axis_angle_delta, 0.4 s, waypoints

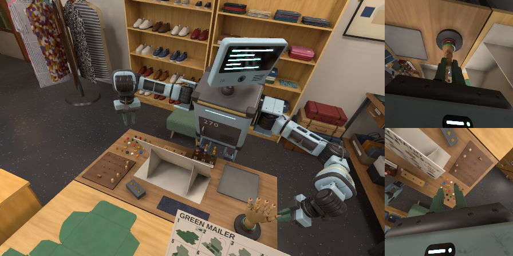R 427 -393 1128, 0 0 -100, 77 -64 0, 25. L 489 400 970, -2 -46 -89, 100 -3 -1, 14. Base. Camera 1031 148 1703, -75 -26 -60, -39 92 10

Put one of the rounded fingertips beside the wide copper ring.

right position: 0.0 0.0 0.0
left position: 0.0 -0.2 -0.3; gripper: 0.0
base: 0.0 0.0 0.0
